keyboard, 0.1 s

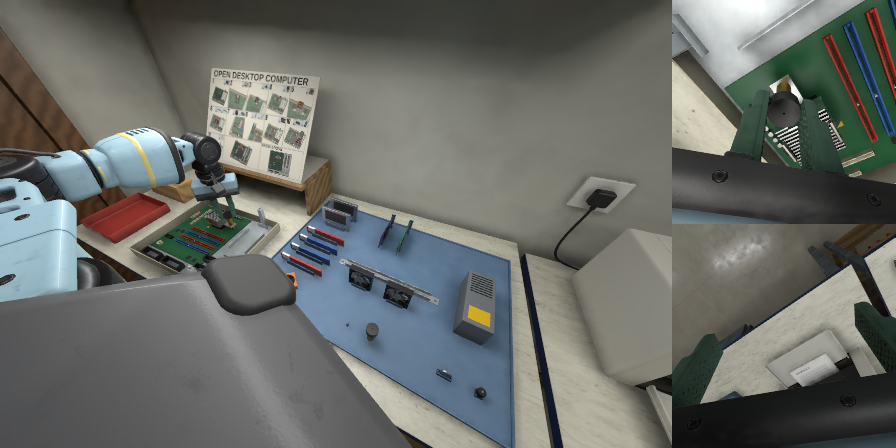R 402 109 -229, 0 100 0, -66 0 75, 110. L -337 435 543, 0 100 0, -94 0 -35, 25. Base. Head 49 41. Camera 509, 0 66 75, 100 0 0

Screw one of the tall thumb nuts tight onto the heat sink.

L> e12 x25
